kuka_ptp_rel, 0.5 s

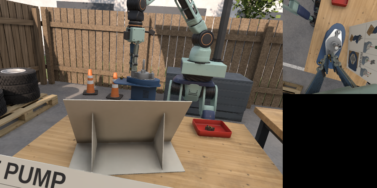R joints 69 36 37 92 -24 60 32, 417 -358 312, 0 0 -100, 84 54 0, 12. Torso joints 388. Base. Camera 1276 -177 479, -93 -14 -33, -17 98 7

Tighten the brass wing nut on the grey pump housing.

PTP_REL {A1 -8.69, A2 -2.99, A3 -13.15, A4 0.39, A5 9.25, A6 -2.24, A7 51.28}
GRIP(0.0)
